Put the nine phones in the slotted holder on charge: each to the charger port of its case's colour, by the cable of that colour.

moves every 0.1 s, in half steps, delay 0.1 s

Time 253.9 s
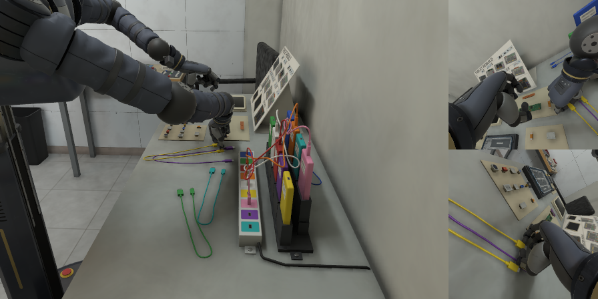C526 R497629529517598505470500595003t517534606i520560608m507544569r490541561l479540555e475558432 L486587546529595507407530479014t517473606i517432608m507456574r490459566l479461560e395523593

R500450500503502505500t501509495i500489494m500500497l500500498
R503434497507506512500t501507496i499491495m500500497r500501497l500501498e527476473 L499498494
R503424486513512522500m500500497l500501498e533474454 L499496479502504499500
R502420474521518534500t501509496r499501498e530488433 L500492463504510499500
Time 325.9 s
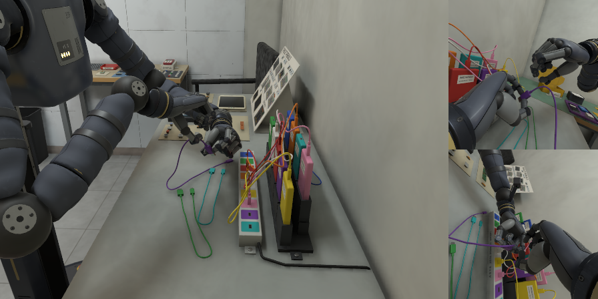C526 R491585444556583503543467584007t518531607i518563608m506544574r490540566l478539560e425578351 L492596444456535417432547556004t518466606i518440608m506455563r490458556l478458551e439577546

R505540514t500506496i501494496m500500497r500500497l501500498
R501528510t499500499i500499499m499500500r500500499l501500500
R498514506t500504498i501493498m500500499r500500499l500500499
Rt500498502i500502502m500500502r500500501l500500501
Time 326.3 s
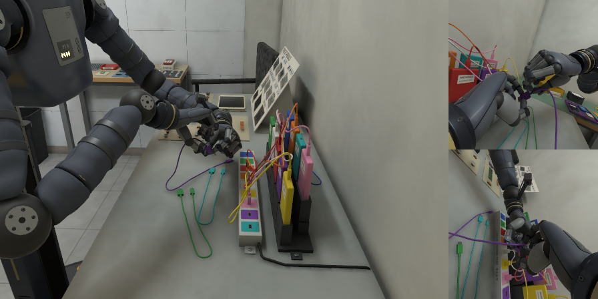C526 R491591446555583504542468585003t517534605i518560606m506543573r490540565l479539559e424580353 L492596444456535417432547556004t516466606i518439608m506455563r490457556l478458551e439577546

R500500500t500503499i500497499m500500499r500501500l500500499
Rt500498502i499503502m500500501r500500501l500500501
Rt500502501i500498501
R498500500t500503502i500497502
R498502502t500504500
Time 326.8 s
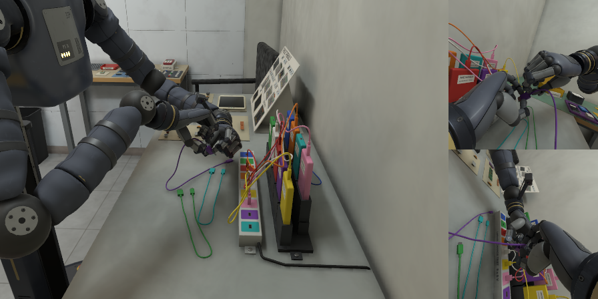C526 R491591446555583504542468585000t518536606i518558608m506543574r490540566l479539560e424580353 L492596444456535417432547556004t516466606i518439608m506455563r490457556l478458551e439577546

R498502502t500503500i501495500
R498502502t500497500i501495500
Rt500497500i500495499
Rt501503497i501496497
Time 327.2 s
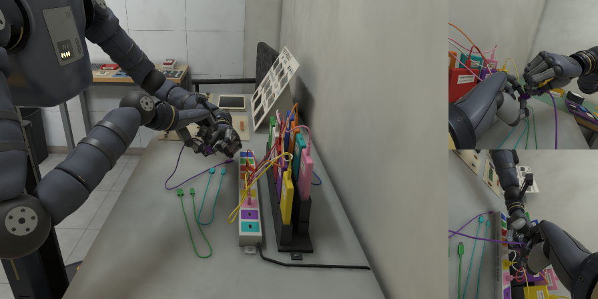C526 R491591446555583504542468585000t517535607i519553608m506543574r490540566l479539560e424580353 L492596444456535417432547556004t516466606i518439608m506455563r490457556l478458551e439578546

Rt502515492i503488491m500500497r500501498l500500498
Rt503523485i504481485r500500497l501500497
R500500500t504524484i505480483m500500497r500500497
Ri505479483m500500497r500500497l501501497
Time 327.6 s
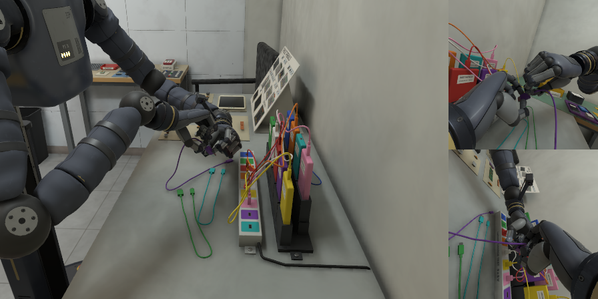C526 R491591446555583504542468585000t517537606i519553608m506543571r490540563l479539557e424580353 L492596444456535417432547556004t515466606i518439608m506455563r490457556l478458551e438578546

Rt504521486i505480485m500500497r500500497
Rt503518489i504483488m500500497r500500497l500500498
Rt502514492i503487491m500500497r500500497l500500498
Rt502513493i503488492m500500497l500500498
Rm500500497r500501497l500501498
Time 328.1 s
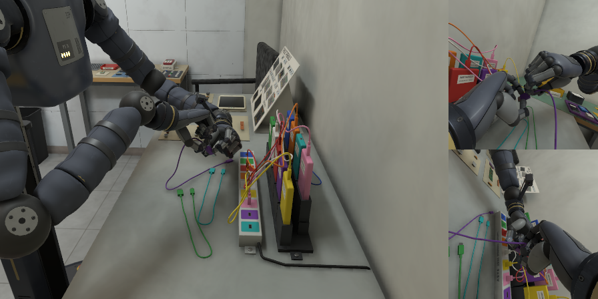C526 R491591446555583504542468585000t517538606i519553608m507544566r490540559l479540553e424580353 L492596444456535417432547556004t515466606i518439608m506455563r490457556l478458551e439578546

Lt504483491i504518488
Rm500501498l500501498
Rm500501498r499501499
Rt502515491i503486490l500501499 Lt503486492i503515490
Rt503518488i504483487m500501499r499502499 Lt501494497i501507496
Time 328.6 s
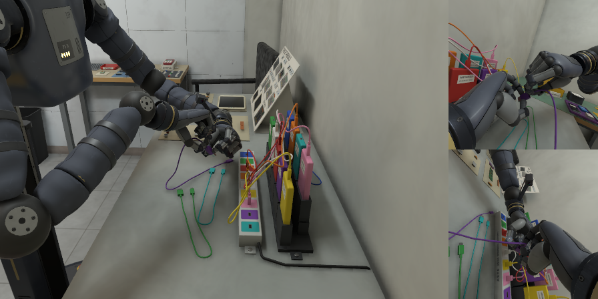C526 R491591446555583504542468585000t517538606i519553608m507544563r490541557l478541551e424580353 L492596444456535417432547556004t516466606i518439608m506455563r490457556l478458551e439578546

Rt504521486i505481485 L498496500t499501500i499500500
Rt504523484i505479483 L500498504t500502500i499498500
Rt504520486i505481485 L504500508t500503501i499496500
R505506484t503518489i504483488r500501499 L515498519t500504500i499495500
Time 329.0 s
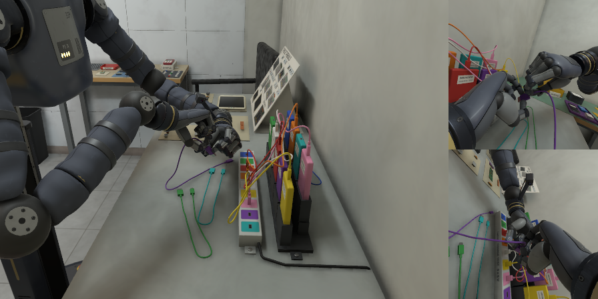C526 R491592446555583504542468585000t517538606i519553608m507545562r490543556l478542551e424580353 L492596445456535417432547556006t515468606i518438608m506455563r490457556l478458551e438577547

R512510465502502502500t502513492i503487491m500500499l500501499 L528496535t500510500i498490500m500501504r500501504l500501501
R519514451507516510500t502512493i503488492 L537494548t499517504i498484503m500502507l501502505
R521516445513532517500 L541492554t498518511i498482512m500502507r500502507l500501504
R521514445517542523500m500500501l500499501 L541488560510500493500t499514512m500500506l500501502e511484511
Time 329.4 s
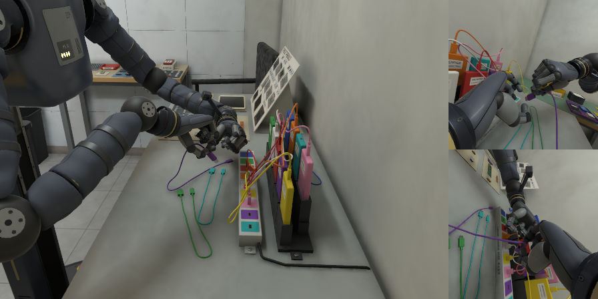C526 R494594439551586503550468580000t517538606i519553609m507545562r490544555l478543550e420579349 L498595453456535417432547556027t515482610i516424611m506457568r490458560l479460554e441575548

R521514449517548525500t502514492i503487491 L537486562521502483500i499492507m500500505r499500503l500500502e515472525
R522512453519550527500t502515491i503486490r500500501 L526482567533504472500i500497502r500500502e515452547
R522514453519550527500t503516490i504484489l501500500 L512480571542504466500t501502501m500500502r500500502e507438566
R522514453519552527500 L496478572546504462500l500500502e494430574
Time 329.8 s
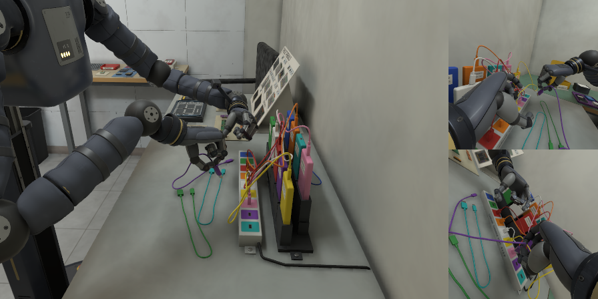C526 R498597428534594501579470553000t517538606i519553609m507545562r490543556l477542551e416582353 L505592467461555426440546565043t514492620i515413621m506457574r490459564l478460557e443566558

R522514455517552527500t503517489i504484488 L484480569548504461500r500501501
R532518458517550527500t503519488i504482487e516514533 L473480565548506461500
R544524466517548525500t503520487i504481486 L467482566548506461500r500500501l501500501
R553528479515538519500 L467484562542504466500
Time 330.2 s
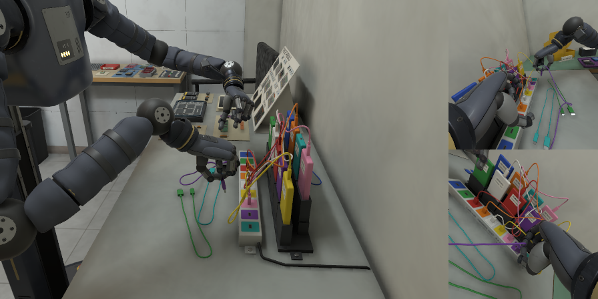C526 R503602418516599505597484516000t517538607i519553609m507545562r490543556l478542551e418586360 L502589482480585452454535582044t515494620i515412621m506457574r490460566l478460558e438550573

R554528491509526514500t504522485i505479483 L469486558535504472500
R548526497504512506500t504523484i505478482 L474488547525504481500
R540524498502504502500 L482492535515502487500
R528520499t505524483i506478481 L489496519508500494500
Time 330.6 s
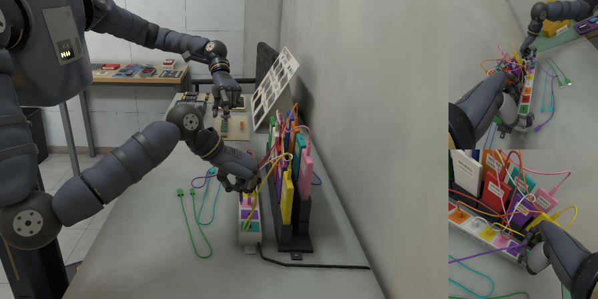C526 R513607417508599509600492499000t517538607i519552609m507545563r490543556l478542551e424586366 L497587495496596474462523589044t515494620i515412621m506457574r490460566l479460559e431540581

R516516499t505524482
R508510500 L500500502
R504506500
R502502500 L500500500
